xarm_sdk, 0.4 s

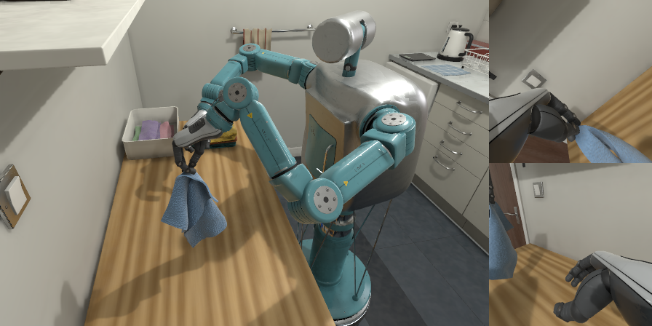R 539 -146 202, -9 62 -78, 99 16 2, 42, tips 15 18 124, 21 75 125, 4 76 125. L 594 192 347, 13 1 -99, -99 -4 -13, 0, tips 15 -46 124, 22 -55 127, 5 -38 120. Base. Camera 613 806 772, -21 -80 -56, -97 25 0
right.set_servo_cartesian([538.7, -145.7, 201.9, 178.7, -38.5, 99.9])
right.set_gripper_position(371)
right.move_thumb(15.3, 18.4, 124.2)
right.move_index(21.2, 75.0, 125.2)
right.move_middle(4.2, 75.6, 125.2)
left.set_servo_cartesian([594.5, 192.2, 347.5, -172.6, 0.3, -87.8])
left.set_gripper_position(0)
left.move_thumb(15.5, -45.6, 123.5)
left.move_index(22.5, -55.2, 127.0)
left.move_middle(5.1, -37.8, 119.7)
base.move(0.0, 0.0, 0.0)

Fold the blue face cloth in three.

right.set_servo_cartesian([527.7, -145.6, 201.8, 179.3, -45.3, 99.9])
right.move_thumb(15.2, 18.5, 124.2)
right.move_index(20.9, 75.4, 125.3)
right.move_middle(4.1, 75.6, 125.0)
left.set_servo_cartesian([564.6, 134.0, 387.2, -174.2, -0.1, -89.5])
left.move_thumb(20.6, -82.2, 101.0)
left.move_index(18.3, -23.4, 110.1)
left.move_middle(5.6, -34.8, 117.4)
base.move(0.0, -0.2, 0.0)
